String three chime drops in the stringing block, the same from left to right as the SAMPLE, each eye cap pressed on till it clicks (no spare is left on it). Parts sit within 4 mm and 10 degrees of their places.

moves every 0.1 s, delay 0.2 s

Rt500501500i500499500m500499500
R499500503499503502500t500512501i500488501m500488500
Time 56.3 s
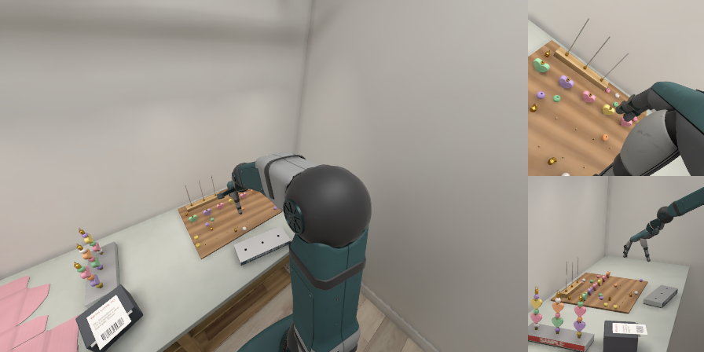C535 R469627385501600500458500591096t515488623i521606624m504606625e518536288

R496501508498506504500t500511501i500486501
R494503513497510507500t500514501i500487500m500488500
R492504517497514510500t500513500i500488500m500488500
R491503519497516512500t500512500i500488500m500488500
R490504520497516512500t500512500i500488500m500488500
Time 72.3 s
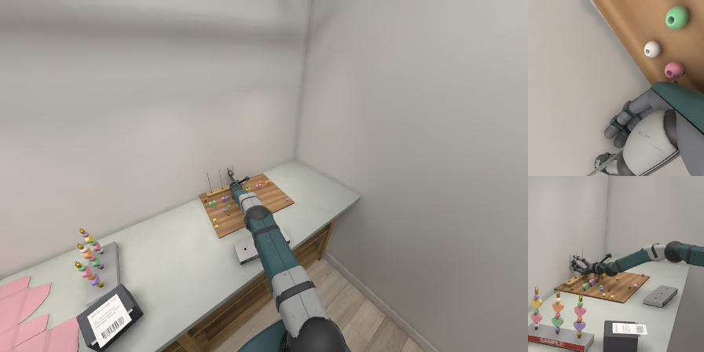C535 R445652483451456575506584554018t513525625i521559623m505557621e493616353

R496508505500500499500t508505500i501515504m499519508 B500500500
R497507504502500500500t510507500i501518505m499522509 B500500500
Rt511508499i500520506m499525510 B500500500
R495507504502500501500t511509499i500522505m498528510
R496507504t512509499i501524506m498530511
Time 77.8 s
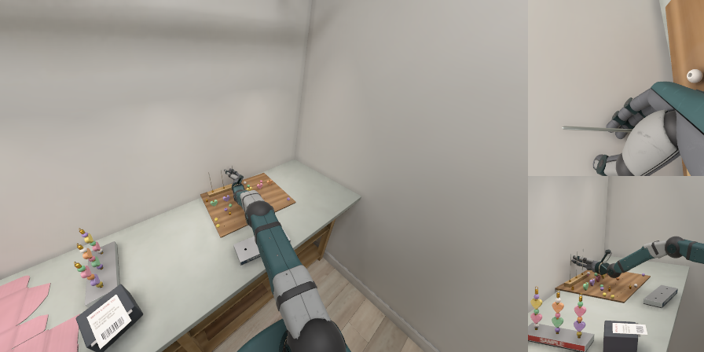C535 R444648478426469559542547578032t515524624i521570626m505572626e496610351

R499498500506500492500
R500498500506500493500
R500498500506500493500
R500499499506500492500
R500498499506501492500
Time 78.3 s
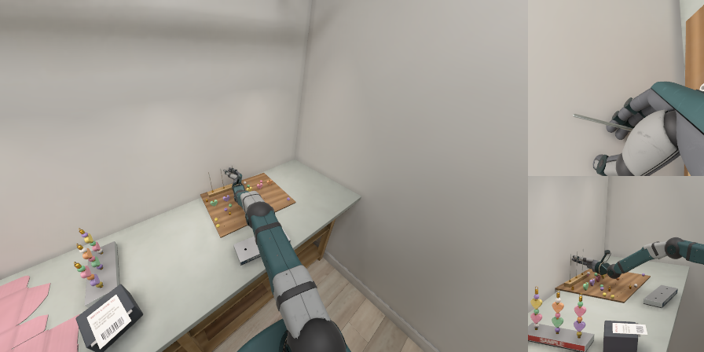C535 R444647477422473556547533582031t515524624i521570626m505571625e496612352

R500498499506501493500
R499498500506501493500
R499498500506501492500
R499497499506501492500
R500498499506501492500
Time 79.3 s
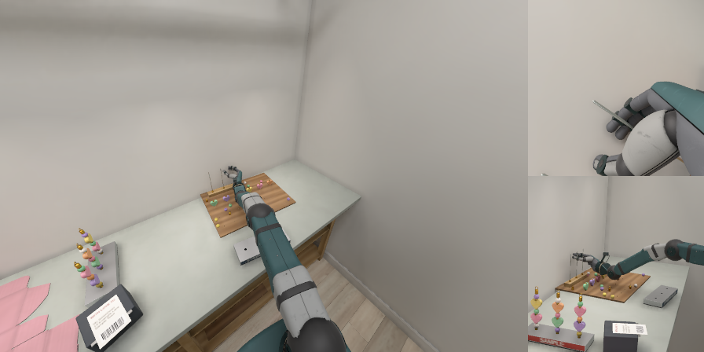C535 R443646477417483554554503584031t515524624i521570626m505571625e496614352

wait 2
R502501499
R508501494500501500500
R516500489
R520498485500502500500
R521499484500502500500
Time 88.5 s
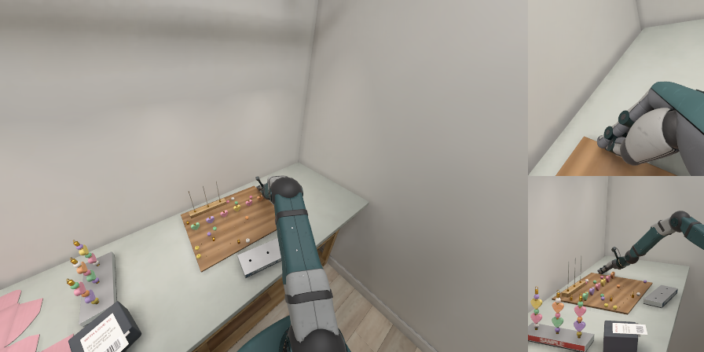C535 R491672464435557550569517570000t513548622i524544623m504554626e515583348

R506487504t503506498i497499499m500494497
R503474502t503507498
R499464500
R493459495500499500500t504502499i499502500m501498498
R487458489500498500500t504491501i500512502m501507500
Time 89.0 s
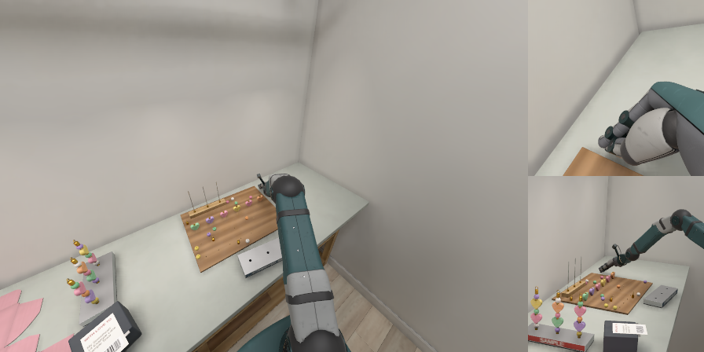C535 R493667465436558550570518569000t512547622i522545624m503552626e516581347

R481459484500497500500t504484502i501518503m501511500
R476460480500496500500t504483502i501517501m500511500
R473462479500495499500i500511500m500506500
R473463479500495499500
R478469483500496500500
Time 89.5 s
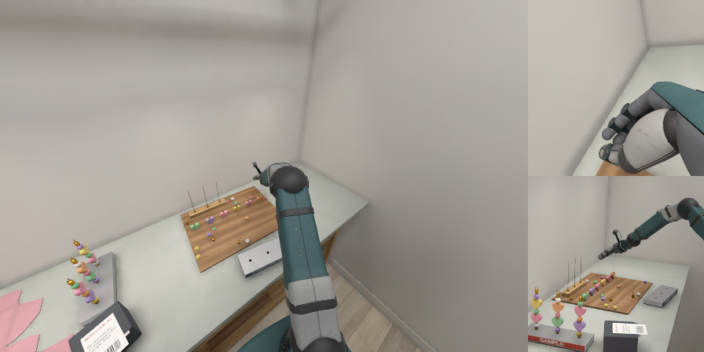C535 R486646459434557548567517572012t515534624i522560626m504562626e515566337

R483477487
R490488493499498500500
hold
hold
hold
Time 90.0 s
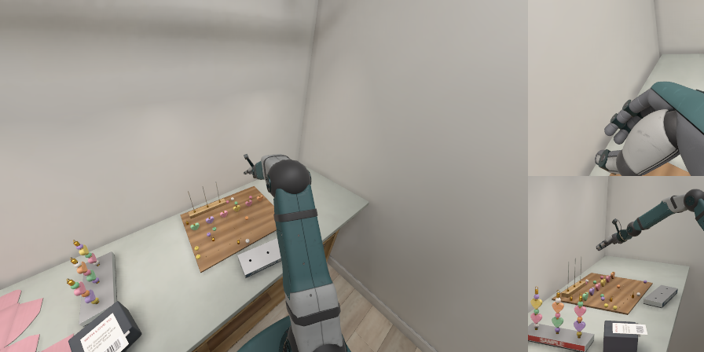C535 R477632451431558544563517576020t516529624i521564625m504564626e513557329

hold
B499500500
B492500500
B478500500
B462500500
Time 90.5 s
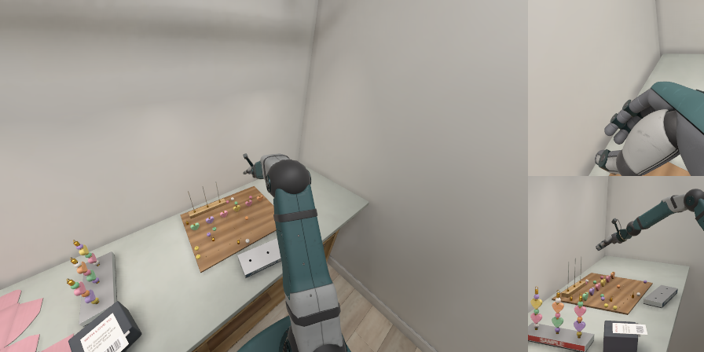C535 R477632451431558543562517576020t516529624i521564625m504564626e513558328

B450500501
B443500501
B441500501
B444500500
B453500500
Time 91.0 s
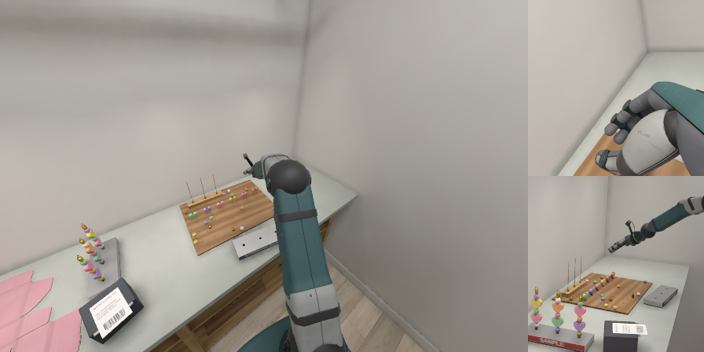C535 R477632451431558543562517576020t516529624i521564625m504564626e511558331

B466500500
B482500500
hold
hold
hold
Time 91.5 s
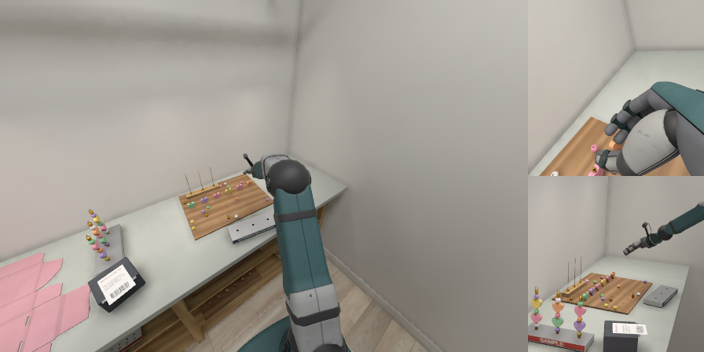C535 R476632451431558543562517576020t516529624i521564625m504564626e512558329

hold
hold
hold
Ri500501500
Rt499494502i499508502m500496497
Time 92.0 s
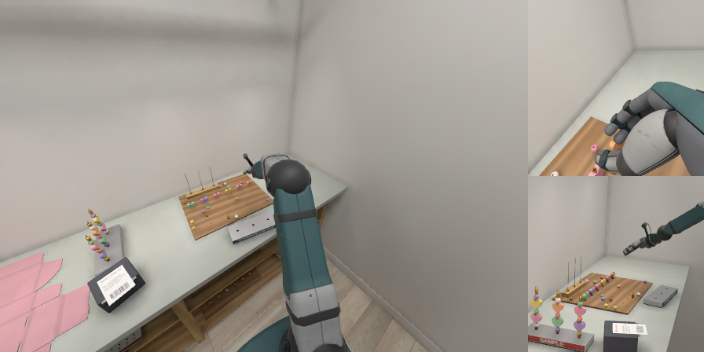C535 R477632451431558543562517576020t516529624i521564625m504564626e513558328

Rt499480503i497523503m501483482
Rt500471501i496530500m502478463
Rt501468498i495531496m501487458
Rt500476496m501498471
Ri498510497m501501486
Rt500495498m500500495
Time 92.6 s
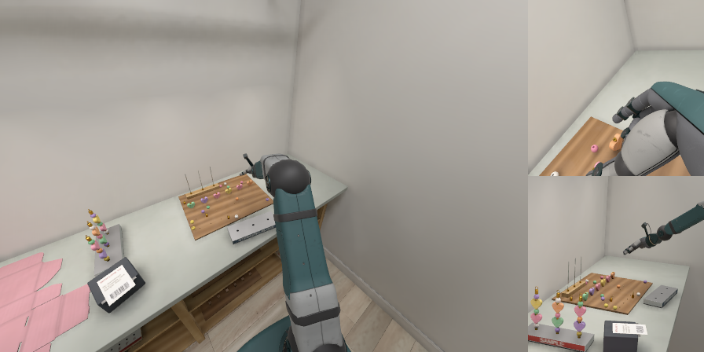C535 R477632451431558543562517576052t515501626i517596627m506542589e512558329

Rm500499497
R497500500500499499500t500508501i499491501
R489500499499496496500t500515501i500487501
R480500499497493493500t500516496
R472500499496489490500t500513492i500495498
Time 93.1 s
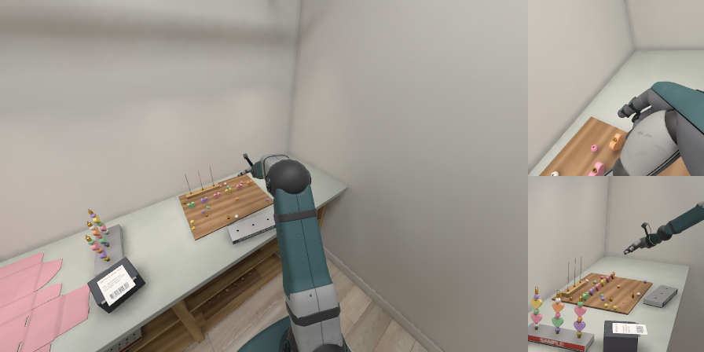C535 R477632451431558543562517576069t515489623i515603625m506543575e512558329

R467501498496487488500t501513483i500493488
R464500498497486488500t501511486i501489482
R465501498497486488500t501512490i501490484
R465500498498485488500t500511497i501490492
R466501498498485488500t501512499i501489498
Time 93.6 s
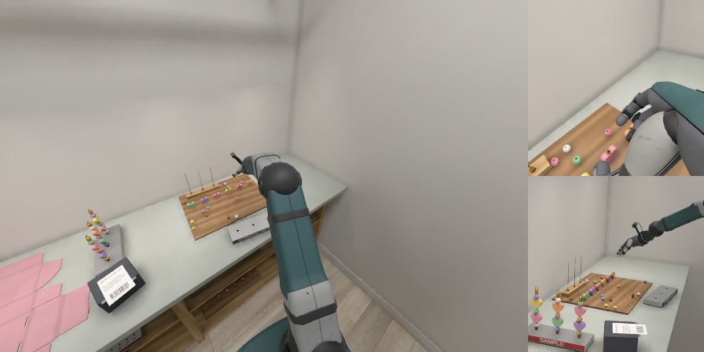C535 R464633450435571528551513585035t517513612i515584620m506543574e507561331

R466500498499485488500t501506500i501493500
R467501498500484489500t500499499i500499499m500500499
R467501497501484489500t500498500i501495500m500501500
R468501497502484489500t499497500i500497500
R468501497502484490500t500501499i501493498m500500498
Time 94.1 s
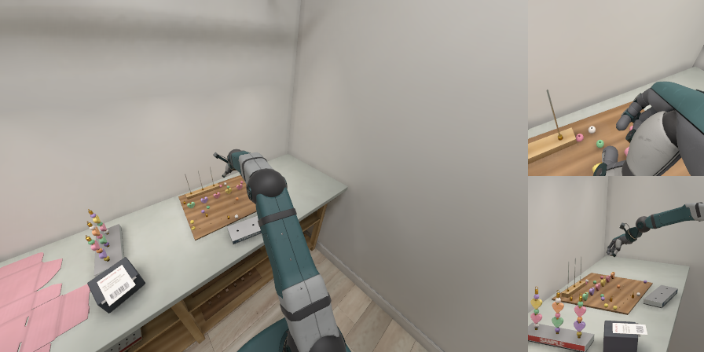C535 R446634448448585508526507596014t517527606i517569607m506543574e500568335

R470501497502485490500t500504500i500498500m500500501
R475501498502488492500t500503499i500497499m500499500
R482500498502491495500t500500501i500501502m500500501
R491500499t500501500i500499500
R497500499501498499500t501500501i500501501
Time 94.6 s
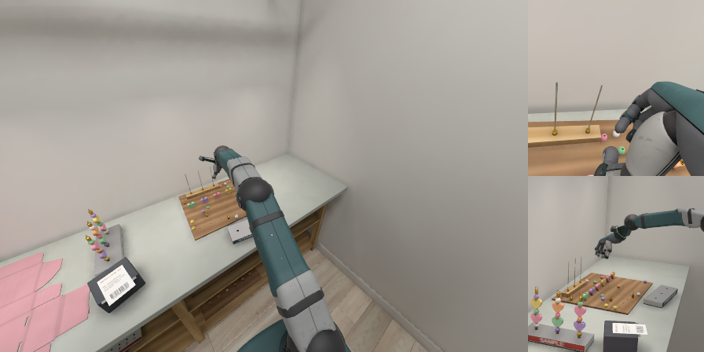C535 R432635446464593499501501600011t517528606i518564607m506543574e493578339

Rt500502499i500498499
R500499500500500500500t501501500i500501500
Rt500501500
R500500500
hold
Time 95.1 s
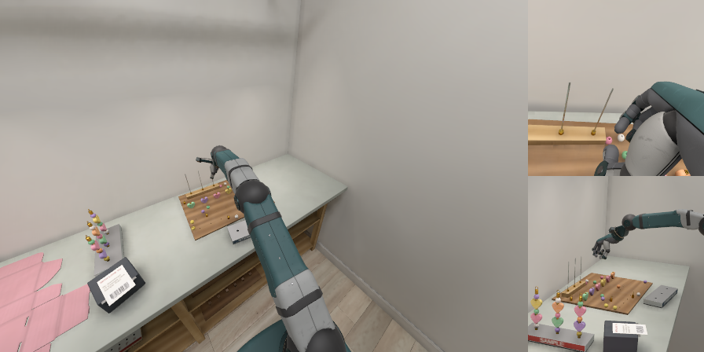C535 R430635446466594499496500600009t517529606i518564607m506543574e491580339

hold
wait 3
R500500502500503503500
R500501503500507506500
R500502505500510510500
R500503506501512512500
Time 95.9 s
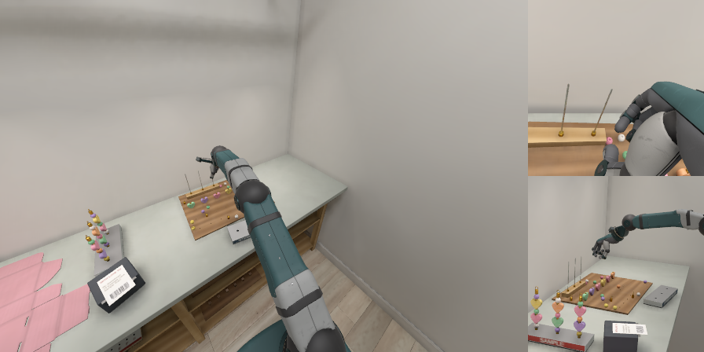C535 R429635447463593500499500600010t518529606i518565607m506543574e491580339

R500504506501512514500
R500504506502512515500
R500503507503511515500
R500504507504510515500
R499505508504510516500
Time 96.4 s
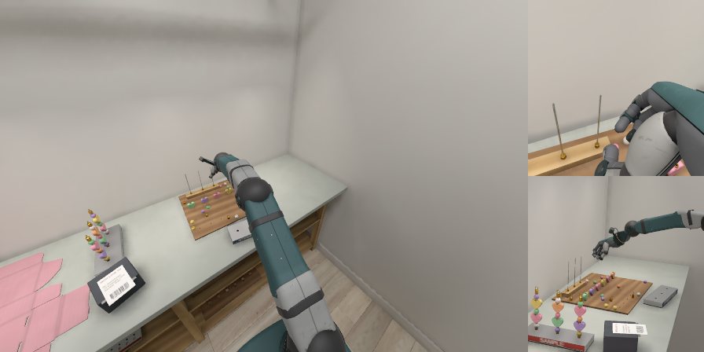C535 R428636450444582511519500598010t518529606i518565607m506543574e493577338

R499505508504509516500
R499506508505508516500
R499506508506507516500
R499506508507507517500
R498506508507506517500
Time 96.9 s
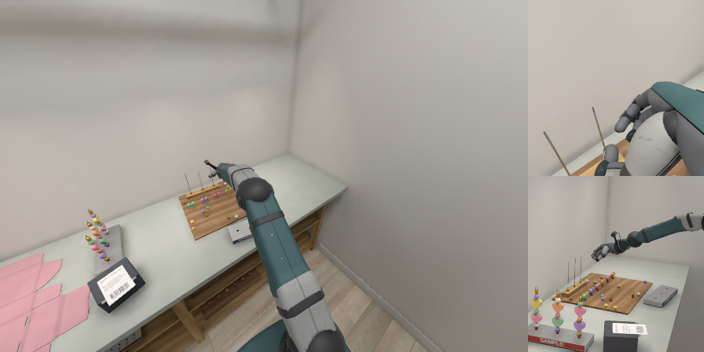C535 R427638455427563527535500594010t518529606i518565607m506543574e493576338

R498506508507505517500
R498506509508504517500
R498506510508504517500
R498506510508503517500
R498506509509502517500
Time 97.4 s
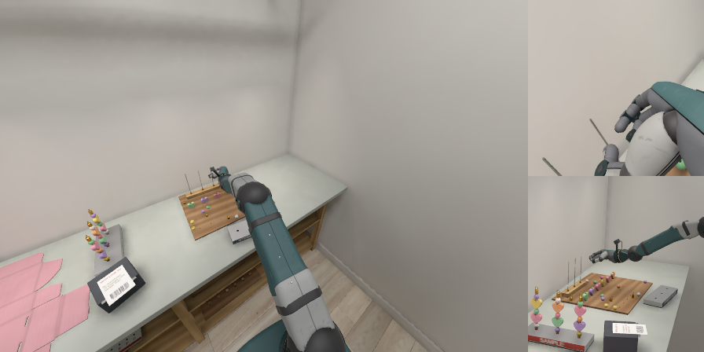C535 R426640459416538540543500590010t518529606i518565607m506543574e492582341

R498506509509502517500
R498507510509501517500
R498506510508500516500
R498506508507500514500
R499504506506500511500
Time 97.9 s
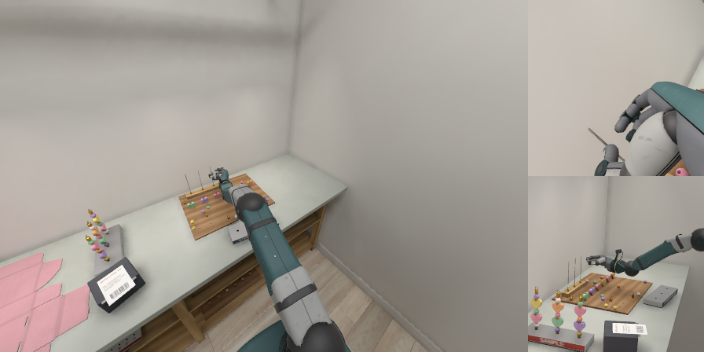C535 R424642465411502546546500589010t518529606i518565607m506543574e490597346

hold
hold
hold
hold
hold
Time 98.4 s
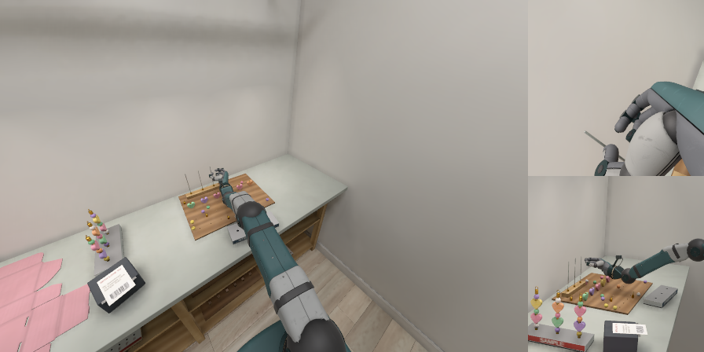C535 R423642467412488546546500589010t518529606i518565607m506543574e489608348

R497506502
R494512504500499501500
R492514505
R492510505
R493504504
R493502504
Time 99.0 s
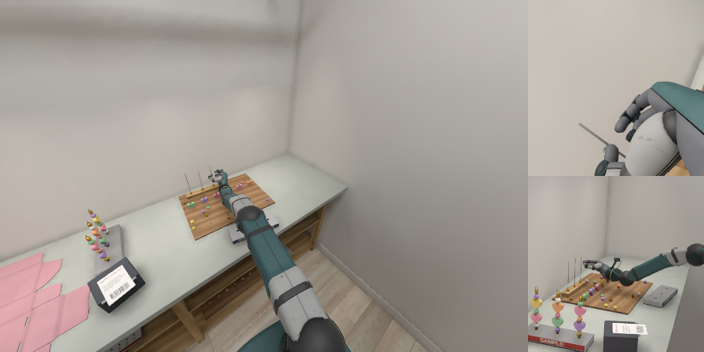C535 R421646468412488545545501589010t518529606i518565607m506543574e488614348

R496500503500500500500
hold
hold
Rt500505500i500495500
R500500500
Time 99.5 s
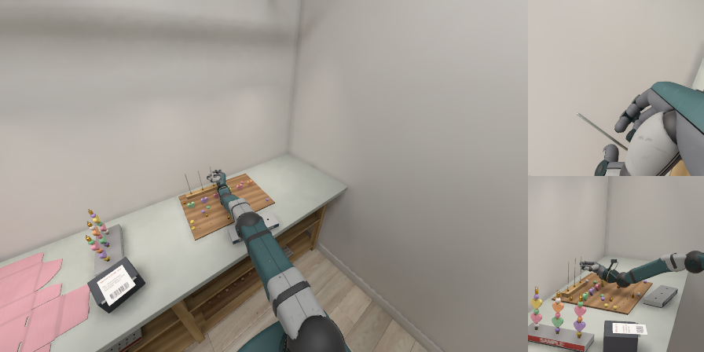C535 R418647469411488544545501589010t518529606i518565607m506543574e487621348

Ri500495500
Ri500495500
Rt500501500i501495500
Rt500501500i501495500
Rt500502500i501495500
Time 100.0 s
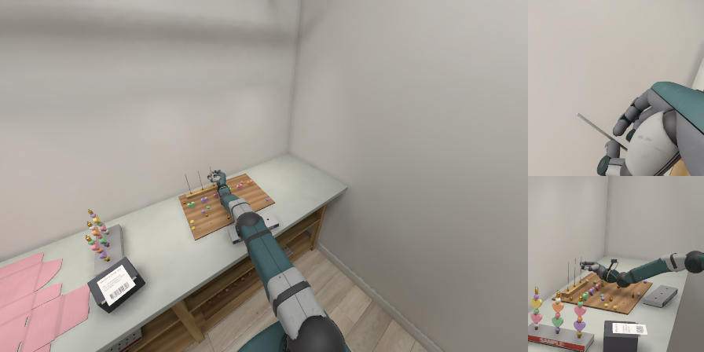C535 R418647469411488544545500589001t518534606i518559608m506543574e487621348

Rt500503500i500495500
Rt500503500i500496500
Rt500503500
Rt500504500
Rt500504500
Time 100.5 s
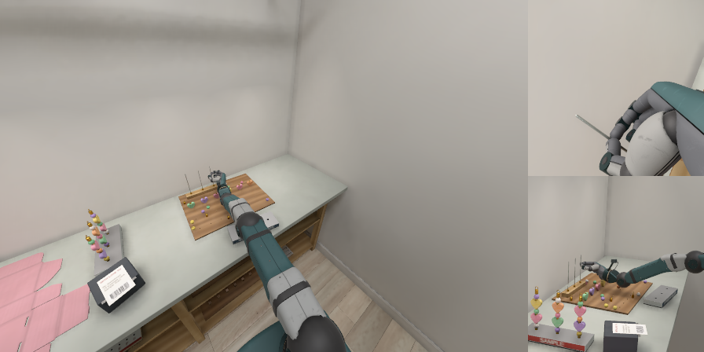C535 R418647469411488544545500589000t518538606i519552608m506543574e487621348

Rt500500499i500498499
Rt500501498i501496497m500500499
Rt500502498i501495497m500500497
Rm500500497
Rm500500497
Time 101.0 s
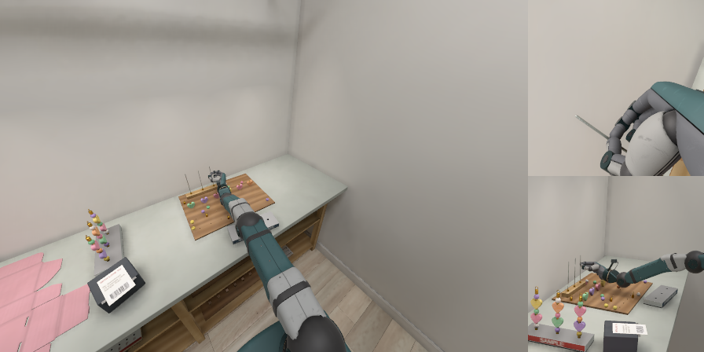C535 R418647469411488544545500589000t518539606i519552608m506543573e487621348

Rt501504498m500500497
Rm500500497
R500498500
R500488500m500500497
R500477499
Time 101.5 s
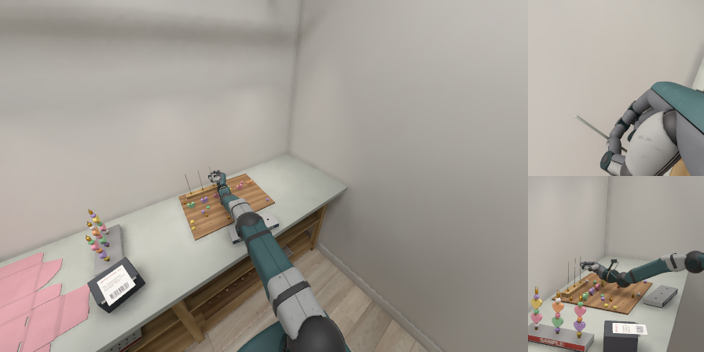C535 R418647469411488544545500589000t518539606i519551608m506544568e487621348

R502470498
R506470495m500501498
R519476485500501499500
R533484474500502499500
R541490467500503500500
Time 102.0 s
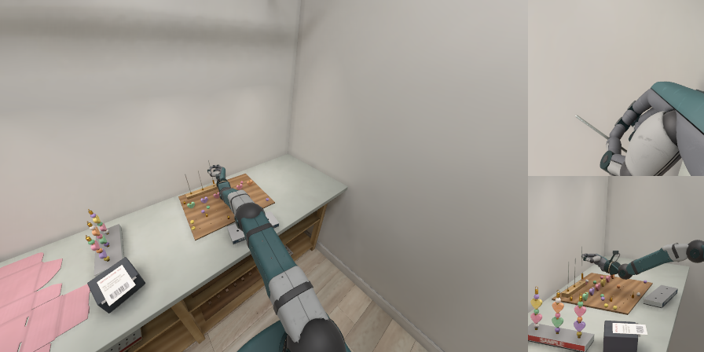C535 R420635468411487545545500589000t518538606i519551608m506544565e488609348

R541494465500503500500
R541498465500503500500
R541500465500504500500
R541503465500504500500
R541505465501504500500
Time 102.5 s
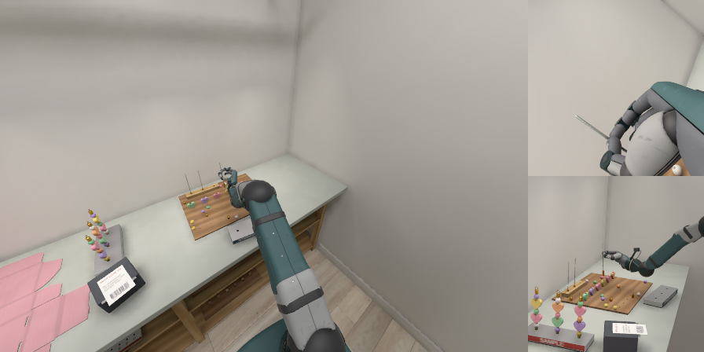C535 R442632451414488550550500586000t518539606i519551608m506545564e495582342

R541506465501504500500
R541507466500504500500
R541508466500505500500
R541508466500505501500
R541508466500505501500
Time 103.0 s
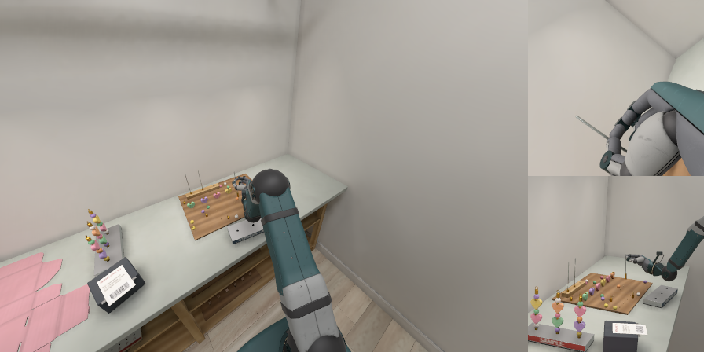C535 R463634434418488557557500582000t518539606i519551608m506545564e503569337

R542507466500506500500
R542508466501506500500
R542507466501506500500
R542508466500507500500
R541507467500507500500
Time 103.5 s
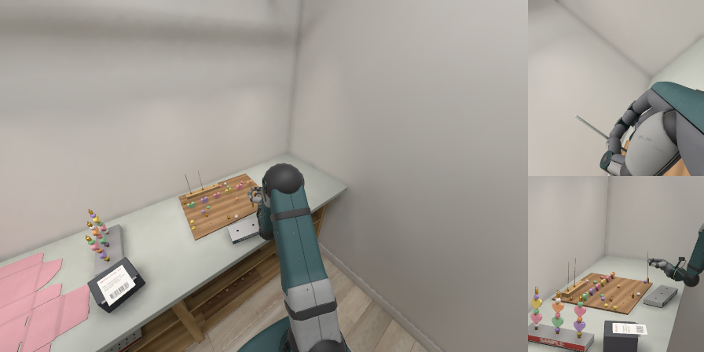C535 R485638416425488565565500576000t518539606i519551608m506545564e511563334

R534506472501506501500
R526505480501505501500
R514504489
R505501496500501500500
hold
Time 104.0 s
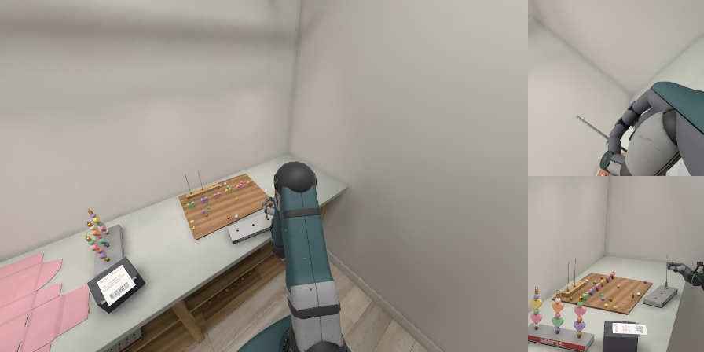C535 R502640403432488572573500569000t518539606i519551608m506545564e518562334

hold
hold
R501502502
R501504503
R501504503
R500504503
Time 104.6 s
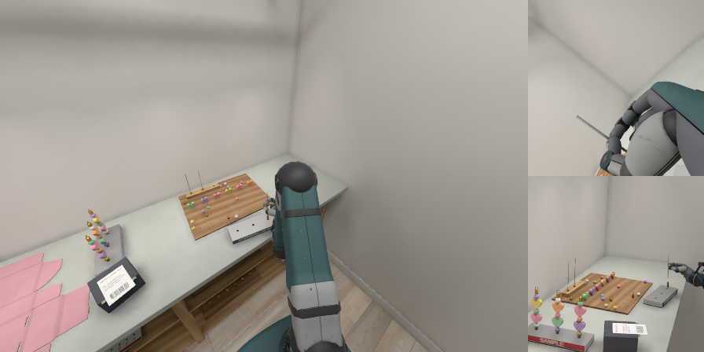C535 R503641402432488572573500569000t518539606i519551608m506545564e518562334

R500504502
R500504501
R500504500
R500503499
R500502500
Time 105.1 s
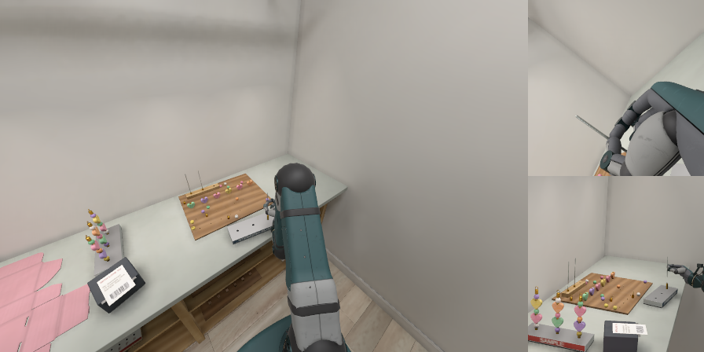C535 R503643404432488572573500568000t518539606i519551608m506545564e518565336

hold
hold
hold
R502502494
R504504490500501500500
R503509492
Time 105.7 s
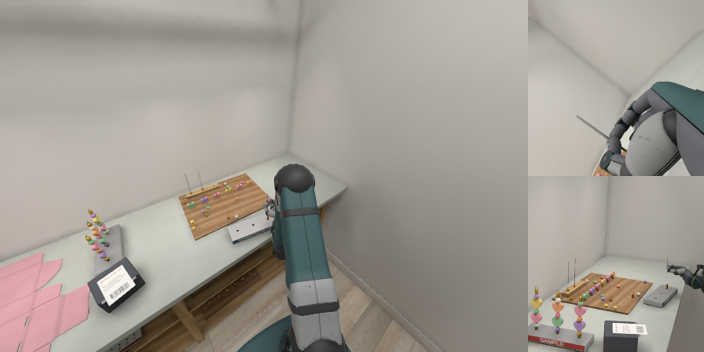C535 R503644404432488572573500568000t518539606i519551608m506545564e518565337

R501512496
R500510499
hold
R500500500500500500500
hold
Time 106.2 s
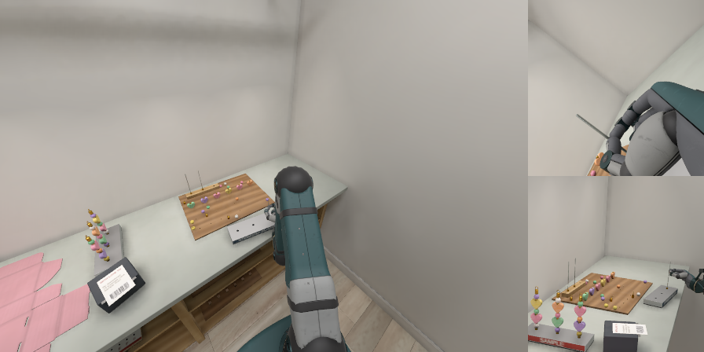C535 R504648401433488573573500568000t518539606i519551608m506545564e518569340

Rt500502499i501497498
Rt500501500i500499500
Rt500499500i500501500
Rt500497500i499503500
Rt500494500i499506500
Rt500490502i499513500m500501503
Rt500493501i499511500m500501504
Rt500497500m500499508
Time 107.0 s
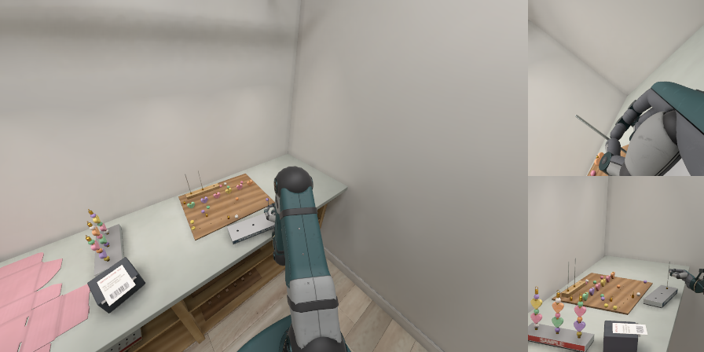C535 R504648401432488573573500568000t518536606i519554608m506545564e518569340

Rm500498507
hold
R500498500
R500486500m500500501
R499471500
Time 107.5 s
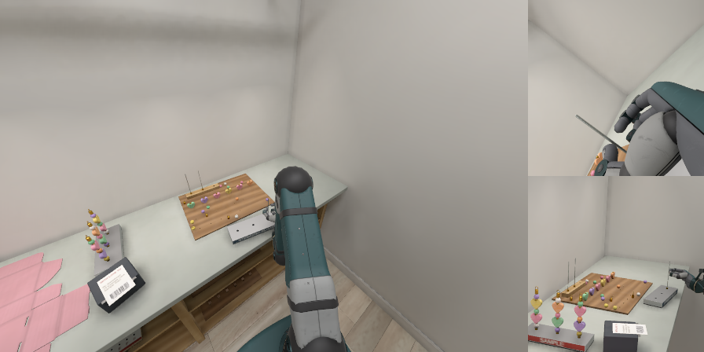C535 R504648401432488573573500568009t518530607i518565608m506543573e518569340

R496456502500499500500
R490449506500498500500
R479452513500496500500
R468459520500494500500
R459469526500492500500
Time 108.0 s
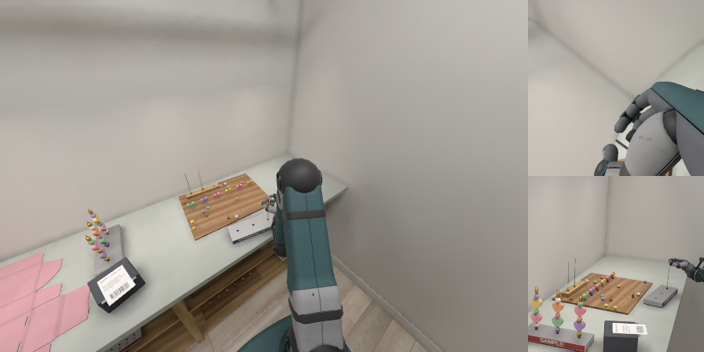C535 R502632402432488572572500569009t518529607i518565608m506543574e519555327

R454476528500492500500
R452487529500492500500
R450496530500492499500
R450505531500492499500
R450511530500493500500
